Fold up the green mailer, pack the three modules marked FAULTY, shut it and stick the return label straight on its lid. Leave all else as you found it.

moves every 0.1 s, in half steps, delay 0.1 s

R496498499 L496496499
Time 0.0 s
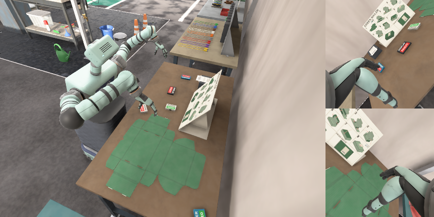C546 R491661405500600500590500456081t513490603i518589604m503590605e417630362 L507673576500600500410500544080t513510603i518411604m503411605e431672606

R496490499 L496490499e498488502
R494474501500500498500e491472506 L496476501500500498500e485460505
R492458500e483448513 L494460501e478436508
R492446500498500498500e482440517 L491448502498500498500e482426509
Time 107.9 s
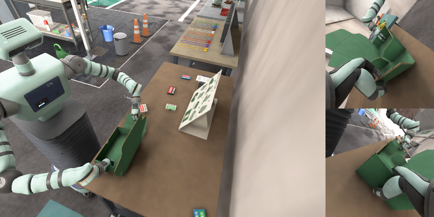C546 R441717347509600500537497593004t513532603i518547604m503550602e360671314 L471706425514597483502517599000t514473590i517460589m506463558e427681513

L492460470515510499500t503483490i503514489
L487456461513510498500t504482489i504515487m500500497
L485456454513510498500t504479488i505517485
L482460447514510501500m500499498
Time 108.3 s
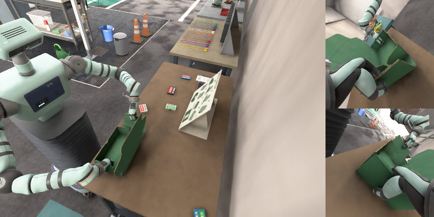C546 R441717347509600500537496593004t513532603i518547604m503550602e360671314 L469697418515598491510507599000t514473590i517461590m506463554e434676507

L481466441512510500500
L480474437513510498500
L478482436513510498500t504479487i505517483
L478490434510508500500e522492431
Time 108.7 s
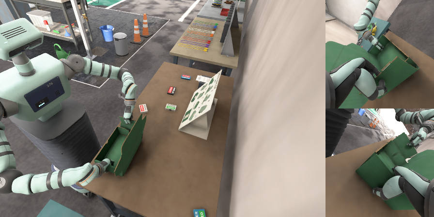C546 R441717347509600500537497593004t513532603i518547604m503550602e360671314 L464691406515599500518497598000t514473591i517461591m506462553e444669496

L480500437510508500500
L480506445508508500500
L489504465504504499500
Lt504480488i505518481
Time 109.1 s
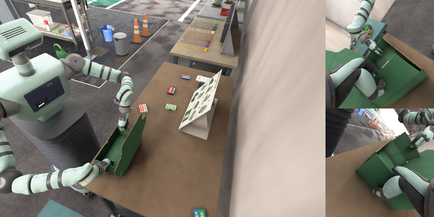C546 R441717347509600500537497593004t513532603i518547604m503550602e360671314 L460691394516598507524489596000t514472590i516460592m506462553e448667481

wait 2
Lt503482490i504516485
Lt503484494i503514490m500501502
Lt503500508i499497508m499503516
Lt500518515i499468515m498487542
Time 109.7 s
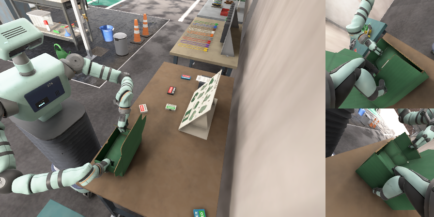C546 R441717347509600500537497593004t513532604i518547604m503550602e360671314 L460691394517598507524489596000t513473591i516460592m506463553e448667480

Lt499531512i500458511m497460548
Lt498534505i501463504m498446535
Lt499521499i503479498m500456513
Lt500511498i502489497m501472500
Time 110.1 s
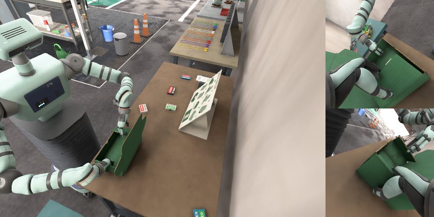C546 R441717347509600500537496593004t513532603i518547604m503550602e360671314 L460691393516598506524490596059t513499606i515422607m503434604e448667480

Lm501489498
L500500498t500503499m500498499
L500488508497500504500t500497501i501503500m500507500
L500460529488502508500t500499500i501509500m500513501
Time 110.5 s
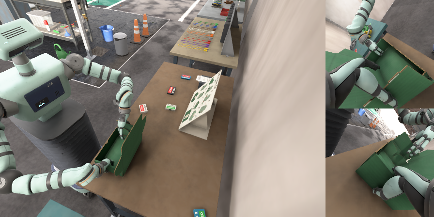C546 R441717347509600500537496593004t513532603i518547604m503550602e360671314 L460691393516598506524490596080t513510603i517414605m504408605e448667480

L502440549480502510500t500500501i500509500m500513501
L505438564477502512500m500511501
L513456576477504514500i500500499m500505500e476506579
L524488584475504513500t500498501m500500499e460526580
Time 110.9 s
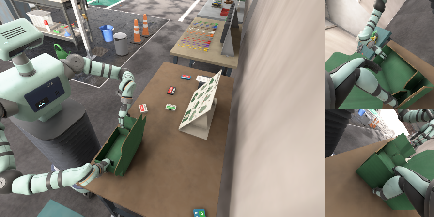C546 R441717347509600500537496593004t513532603i518547604m503550602e360671314 L460680403510599493526504597074t513510603i518425606m504423606e447665492

L531514588475504513500t500484504i500509500m500505499e450534576
L535526591476502516500t500492501i500502500m500502500e448534567
L535530589476502516500t500490500e451532553
L534530586477504514500t500493501i500504500m500503500e455528542
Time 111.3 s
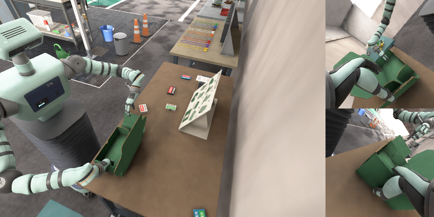C546 R441717347509600500537497593004t513532604i518547604m503550602e360671314 L466681422499597474527525593060t513500606i518429606m504427605e436671509

L529544569477504512500t500503499i500499500m500499500
L518568530477502512500t500500499
L509576498481502513500t500502499
L502568482490502508500t500499499
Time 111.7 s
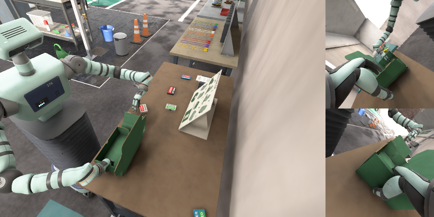C546 R441717347509600500537497593004t513532604i518547604m503550602e360671314 L472691436489589456525545586059t513498605i518428606m504427605e428679514

L496544471496500501500t500495500i500503500m500502500
L484516460496498499500t501482499i500512499m500507499
L477496453498500502500t500498500i500500499m500501500
L479490451498500502500t500503500i500495500m500497500
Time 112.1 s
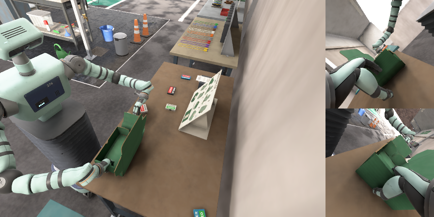C546 R441717347509600500537497593004t513532604i518547604m503550602e360671314 L470701430486586451524551582050t513492605i518431606m504428605e425687508

L483490452496500501500
L483490452493500503500
L484492450491500502500m499498500
L482494445494500501500
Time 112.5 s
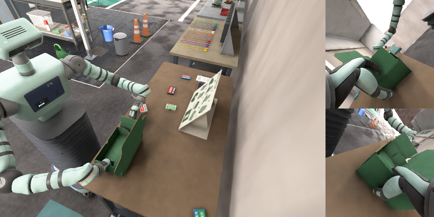C546 R441717347509600500537497593004t513532604i518547604m503550602e360671314 L466699420485584448524554581056t513494605i518426606m504426605e425689504

L481498443
L481502443m500501500
L483504444506500499500
L484510440513500496500
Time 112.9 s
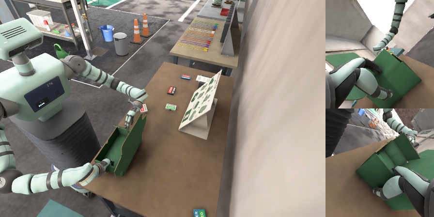C546 R441717347509600500537497593004t513532604i518547604m503550602e360671314 L462699408484582445523557579056t513495605i518428606m503425605e426692497

L488514449517498495500e513500464
L494512470520500494500
L498508487518500493500m500499501
hold
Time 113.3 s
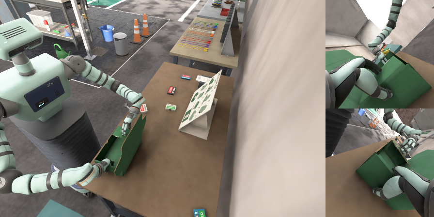C546 R441717347509600500537497593004t513532603i518547604m503550602e360671314 L459702398487589455525546585056t513495605i518426606m503426605e429691490

hold
L498500498502500500500
Lm501500500
hold
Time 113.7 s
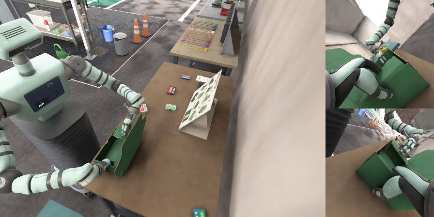C546 R441717347509600500537497593004t513532604i518547604m503550602e360671314 L459702398489591459525542587057t513496605i518426606m503425605e430690490

L499502496506500499500t500501500i500504500m500505500
L497506493522500494500
L497514493530500492500i500504500
L499524496528500491500i500504500m501500500
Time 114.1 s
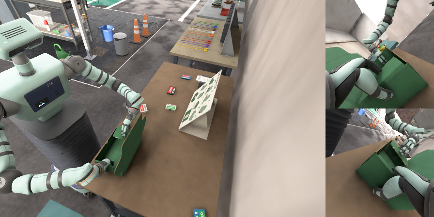C546 R441717347509600500537497593004t513532603i518547604m503550602e360671314 L459703398490594466526535590056t513496605i518428606m503427606e432688490

L500528500520500494500t500501500i500505500m500499500
L502526502511500496500t500495500i500503500m500502500
L502520502506502499500t500493500i500502500m500504500
L502516502t500493500i500502500
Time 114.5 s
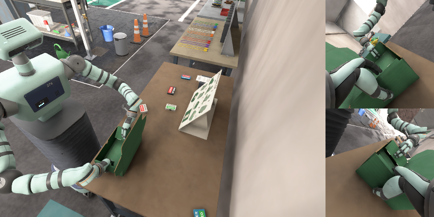C546 R441717347509600500537497593004t513532603i518547604m503550602e360671314 L459709398495598480527520594053t513496605i517433605m503428605e434686489

L503512505t500494500i500504500m500504500
L503512505502500498500t500495499i500505499m500505499
L501510504504500499500t500495499i500506499m500505499
L501508504t500495499i500506499m500505499
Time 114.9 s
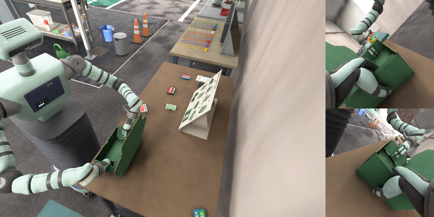C546 R441717347509600500537497593004t513532603i518547604m503550602e360671314 L459712400495598482528519594041t513488605i517435605m503433605e434687489

L503506505t500496500i500505500m500504500
L503506505t500497500i500505500m500504500
L501504504502502498500t500496500i500506500m500504500
L501504504t500494499i500507499m500505499
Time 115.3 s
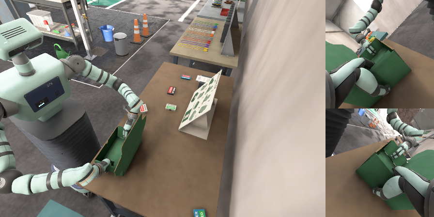C546 R441717347509600500537496593004t513532603i518547604m503550602e360671314 L460713401495598483528518594032t513483604i517439605m504438605e433687489

L501502504t500493499i500507499m500505499
L501500506494500499500t500493499i500508499m500505500
L501500506486498497500t500493499i500509498m500506499
L501498506484498497500t500493499i500510498m500507499
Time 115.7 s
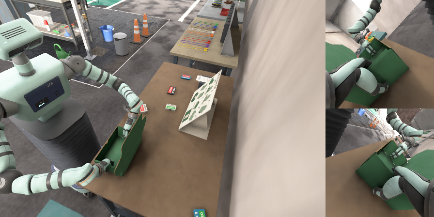C546 R441717347509600500537496593004t513532603i518547604m503550602e360671314 L460714402496598482529518594022t513476603i517442605m503441605e433687490

L500498508484498497500t501492498i500512497m500508498
L500498508484498497500t501492498i500513497m500509498
L501496506488498498500t501492497i499514496m500509497
Lt501492498i499514496m501509497
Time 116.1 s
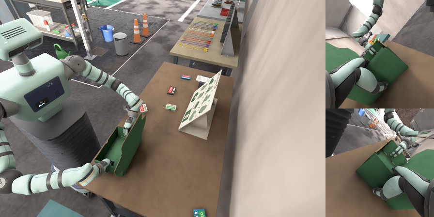C546 R441717347509600500537496593004t513532603i518547604m503550602e360671314 L460714403498596471529528592017t513473603i518443605m503443606e428691493

L502498502498500500500t501491497i499514495m501509496
Lt501491497i500515495m501510496
L502496502t501490497
Lt501489497i499516495
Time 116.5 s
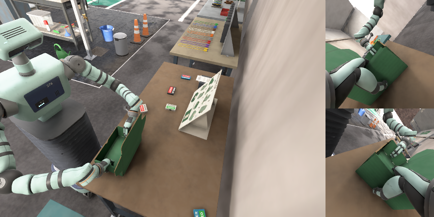C546 R441717347509600500537496593004t513532603i518547604m503550602e360671314 L460714403499595469528530591015t513472602i518445605m504444606e427692494

Lt501488496m500510496
Lt501487495i499516494
L502496500502500498500
L502496500507500497500t502486494i500517493m500510495
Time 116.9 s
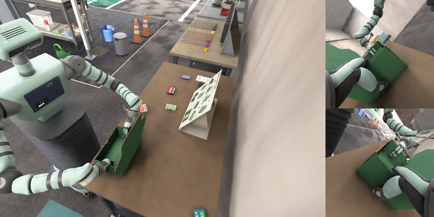C546 R441717347509600500537496593004t513532603i518547604m503550602e360671314 L460714403499595469528530591013t513471602i517446605m504445606e427692494

L500496500496500501500
L502496502480500506500t502486494i499517493m500510495
L502496502482500507500t502484494i498517493
hold
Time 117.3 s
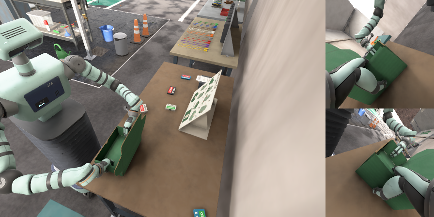C546 R441717347509600500537496593004t513532603i518547604m503550602e360671314 L460714403498594465528534590011t514470602i518447605m504446605e426693494

L502492500505500497500t502481492i499518492m500510495
L500492498518500493500
L501494496524500491500t503480491i501519492
L499494496528500491500t503477490i501522491m501513495
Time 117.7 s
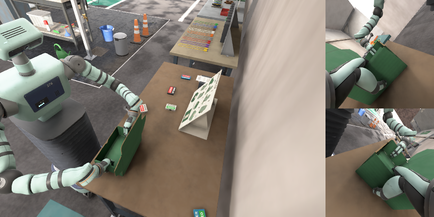C546 R441717347509600500537496593004t513532603i518547604m503550602e360671314 L460714403500596470529528591009t513470602i516448604m503447604e428691494

L499494494528500491500t503476489e528476483
L499496494526500491500t503476488i498521490m500512495
L499496496518500493500t503474487i501521490m500512495
hold
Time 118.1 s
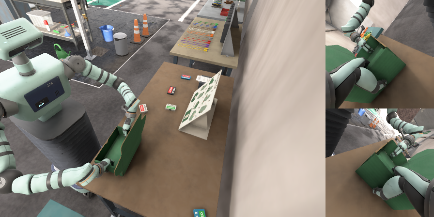C546 R441717347509600500537496593004t513532603i518547604m503550602e360671314 L460714403507599491530506595004t513469602i515452604m504451604e434686491

hold
hold
R498510498t503526486i498482491m500497499 L500500498
R500500500t501512496i499492497m500499500 L500502498
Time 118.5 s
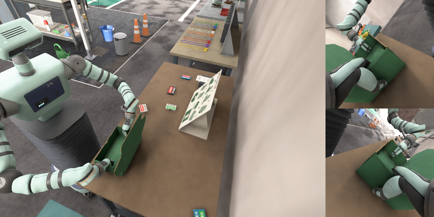C546 R441717347509600500537497593004t513532603i518547605m503550602e360671314 L460714403508599494530503595004t513469603i517453604m505452604e435685490

R502496500t500499500i500500499m500501500 L500504500t503473486i500518491m499509495
R500492502t500499500i500501500 L498504500
R497484504t500499500i500501500m500502500 L496502501
R498474502t500499499i500502500m500503500
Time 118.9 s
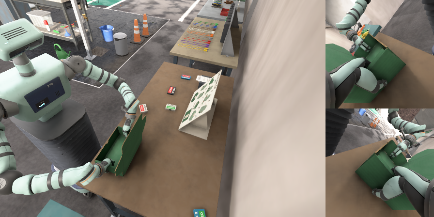C546 R441717347509600499537498593008t513529604i518549605m503551602e360670313 L460715403508599494530503595003t513469603i517454604m504453604e435685491

R498458500t500497499i500504500m500504500
R498442500m500502500
R498428500m500499500
R498426502t500496500i500502500m500500501
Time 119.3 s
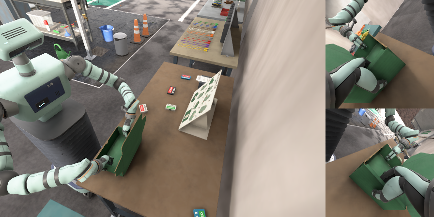C546 R441706347509600499537498593014t513527603i518553605m503554602e360666311 L460715403508599494530503595003t513469603i517454604m503453604e434685491

R498452502t500496501i500502500m500500502
Rm500502502
Ri499502501
Rm500501501
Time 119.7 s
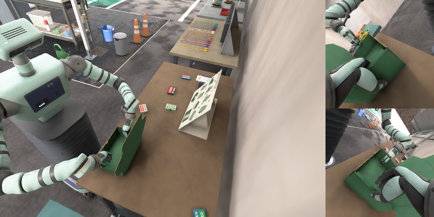C546 R441698347509600499537498593020t513523604i518555605m503555604e361661309 L460715403508599494530503595003t513469603i517454604m503453604e434685491

R498498500m500501501
hold
hold
R498496502
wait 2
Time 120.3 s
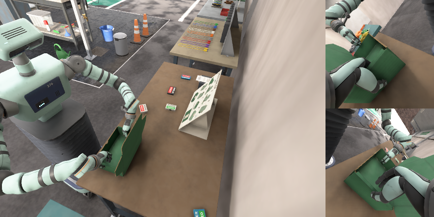C546 R441698347509600499537498593021t513522604i517556606m503556605e361661309 L460715403508599494530503595003t513469603i517454604m503453604e434685491

hold
R507482524504502499500t500504501i500494500m500495500
R519468549507504497500
R530472563509504496500t500505500i500493500m500495500
R539482569513504496500t500506500i500493500m500495500
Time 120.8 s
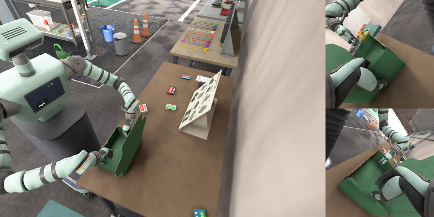C546 R443695352510600501538495592015t513525605i517552606m503553605e363660310 L460715403508599494530503595003t513469603i517454604m503453604e434685491

R545490568513506496500t500506500i500493500m500495500
R547494569513506495500t500505500i500493499m500494500
R548494567513506495500t500506500m500494500 Lt503473485m501508496
R548494567513508495500t500505499m500497499
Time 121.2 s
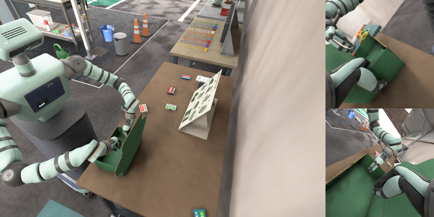C546 R454693367512599511541485590002t513531605i518544606m503547606e372662319 L460715403508599494530503595003t513469603i517454604m503453604e434685491

R547496569514508493500t501510496i500493497m500497498
R545496568514506493500t502522490i499485493m501494496
R542502566513506495500t503524488i498483492m501493496
R538510563511506494500t502514494i499489496m500497499
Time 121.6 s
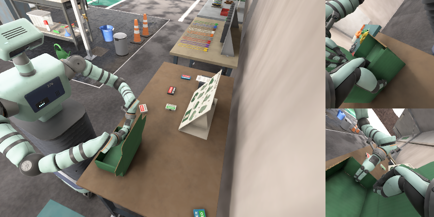C546 R465692383517597520545474586000t512536604i518542605m503542604e381664330 L460715403508599494530503595003t513469602i517454604m504453604e434685491

R530512555507504495500t502504498i500495498m500500501
R518512542t501499500i500499500m500501501
R507508524
Rt501502499
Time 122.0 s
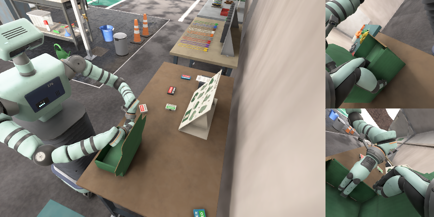C546 R472695395519595525546469583000t511535604i518540605m504542605e386665341 L460715403508599494530504595003t513469602i517453604m505453604e434685491

hold
hold
Rm500499500
R498498500 Lt503476488i500516492
R500504502 Lt502483493i500511495m499505498
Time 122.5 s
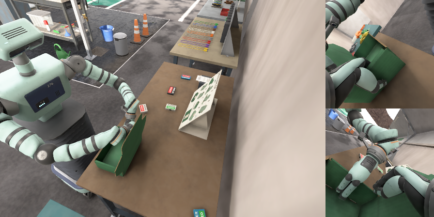C546 R472695396520595525546469583000t511535603i518541605m504543605e386666341 L460715403508599494530504595003t513469602i517453604m505452604e434685491

R501512506 Lt501489496i501507497m499503499
R499516504 Lt500493498i502505499m499502500
R498518500 Lt500495499i501503499m500501500
R496516497 Lt500497499i500502500m500501500
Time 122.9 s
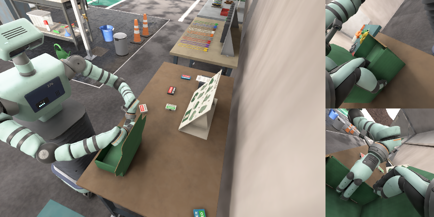C546 R473698397520595525546469583000t511535604i518541605m504542605e386667343 L460715403508599494530504595005t513469603i518453604m503452604e434685491

R496518499 L498504502t500498500i500501500m501500500
R496522499 L498508500502498500500t500499500
R498526500i500497499 L500514500
R498526500i500497499 L500514500502500500500t501497500i500503500m499502500
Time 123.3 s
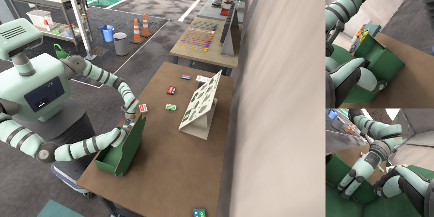C546 R473700397520594526546468583000t511535604i518542605m504541604e386668344 L460715403508599494530503595007t512471603i518452605m504451605e434685490

L500514500502500500500i500502500
L502514500
L502518500502498500500t501498499i500502499
hold
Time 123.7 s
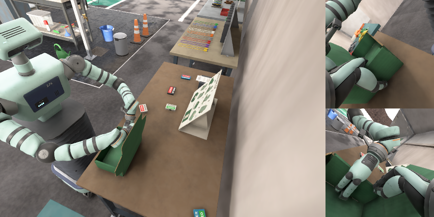C546 R473700396521594526546467582000t512535603i519542606m504541605e386668344 L460717403508600495529502596006t513471604i518453605m503452605e434686490

Li499502499
Ri499496499 Lm501501500
Rt500503500
R498520500m500501500 Lt501493499i500503500m500502500
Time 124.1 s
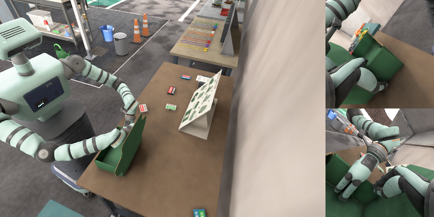C546 R473700396521594526546467582000t512535603i519542606m504542605e386668344 L459718402508600495529502596007t512473604i518454604m503453605e434686490

R491490494500502502500t500498500i500501500m500505500e495494476 Lt502483495i500510497m500505498
R482454488503508505500t500489501i501510501m500509501 Lt504472487i499517492m500509495
R465426473513520507500t500483500i500516500m500517500 Lt505467482i498520489m501510494
R445422458523532509500t500485500i499517500 Li498520489m501510494
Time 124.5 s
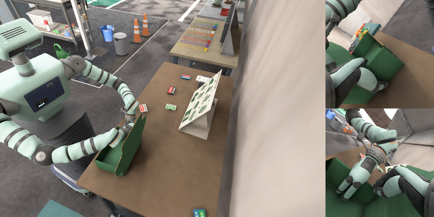C546 R471696395520594527549467580000t511533604i519544606m504546605e385666339 L460718402507600495529503596004t513472604i518455604m503454605e434686490

R436426453528536512500i499511499m500510500
R438426453528536512500t501495500
R448422453528536512500t501498500
R459420449528536512500
